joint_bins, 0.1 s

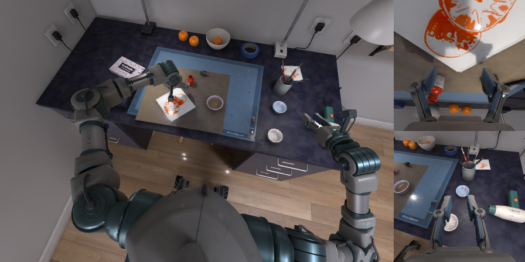R joints 7 53 20 135 -123 70 14, 490 -351 972, 83 23 -50, 27 -96 -1, 30. L joints 88 39 -93 83 71 -69 50, 643 233 787, 31 1 -95, -4 100 0, 84. Torso joints 265. Base. Head 12 67. Camera 115 11 1543, 37 8 -92, 21 -98 0

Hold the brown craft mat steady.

128 128 128 128 128 128 128 80 127 127 128 126 128 129 127 224 128 128 128 128 128 128
